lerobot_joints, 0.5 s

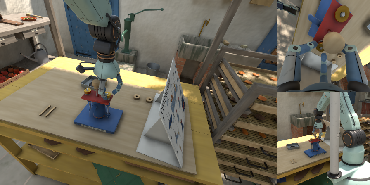R joints 3 24 105 1 47 -4, 477 -26 190, -1 0 -100, 100 0 -1, 37, tips 0 -29 147, 22 13 146, -22 13 146. Torso joints 314. Base. Camera 85 -206 547, 77 10 -63, 21 -97 11
{"j1.pos": 3.3, "j2.pos": 24.2, "j3.pos": 104.6, "j4.pos": 0.6, "j5.pos": 47.0, "j6.pos": -3.6, "grip.pos": 26, "thumb_x.pos": 0.0, "thumb_y.pos": -28.5, "thumb_z.pos": 146.5, "index_x.pos": 22.0, "index_y.pos": 12.6, "index_z.pos": 145.5, "middle_x.pos": -22.1, "middle_y.pos": 12.7, "middle_z.pos": 145.5, "t1.pos": 314.1, "forward.pos": 0.0, "left.pos": 0.0, "turn_left.pos": 0.0}

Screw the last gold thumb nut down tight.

{"j1.pos": 1.2, "j2.pos": 26.8, "j3.pos": 100.2, "j4.pos": 0.4, "j5.pos": 48.8, "j6.pos": -1.3, "grip.pos": 25, "thumb_x.pos": 0.0, "thumb_y.pos": -24.3, "thumb_z.pos": 145.0, "index_x.pos": 22.7, "index_y.pos": 13.0, "index_z.pos": 145.8, "middle_x.pos": -22.7, "middle_y.pos": 12.8, "middle_z.pos": 145.7, "t1.pos": 314.1, "forward.pos": -0.1, "left.pos": 0.2, "turn_left.pos": 0.0}
